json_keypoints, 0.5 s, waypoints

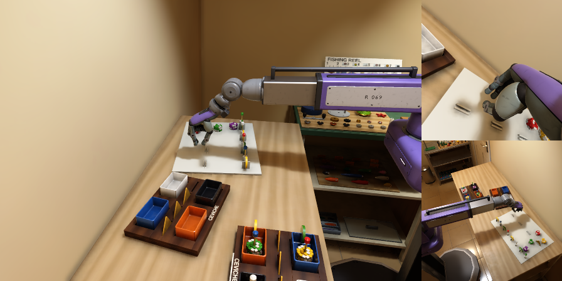R 782 13 89, 1 -1 -100, 100 8 1, 12, tips 15 34 122, 24 61 122, 6 61 123, -9 31 78, -18 32 70. Base. Camera 522 957 599, 20 -87 -46, -97 -23 1
{"arm": {"points": [780.7, 14.5, 209.0, 765.7, 11.5, 88.9, 797.4, 14.1, 89.1], "thumb": [14.9, 34.2, 121.8], "index": [24.0, 61.3, 122.4], "middle": [5.9, 60.7, 123.0], "ring": [-8.8, 31.2, 78.5], "little": [-18.2, 32.4, 70.0]}, "base": [0.0, 0.0, 0.000]}

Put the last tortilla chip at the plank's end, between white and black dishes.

{"arm": {"points": [802.2, -182.5, 207.9, 786.8, -185.5, 87.8, 818.5, -180.8, 87.9], "thumb": [15.0, 34.0, 121.9], "index": [24.0, 61.2, 122.4], "middle": [5.9, 59.8, 123.0], "ring": [-9.1, 30.8, 77.3], "little": [-18.0, 32.7, 70.3]}, "base": [0.0, -0.3, 0.000]}
